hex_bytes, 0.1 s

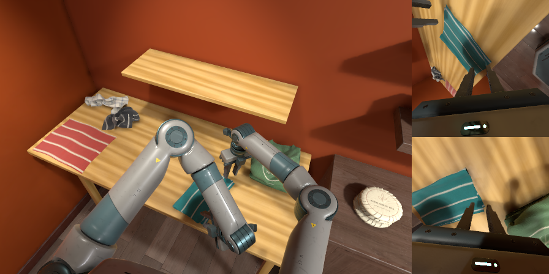R 122 926 628, -9 100 2, 91 8 42, 35. L 13 918 414, -37 75 55, 20 64 -74, 35. Base. Camera 983, 1 74 67, 100 -2 0

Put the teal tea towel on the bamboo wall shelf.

8017F78017FA8477F1B9F7F275284876F868837BA3800800800
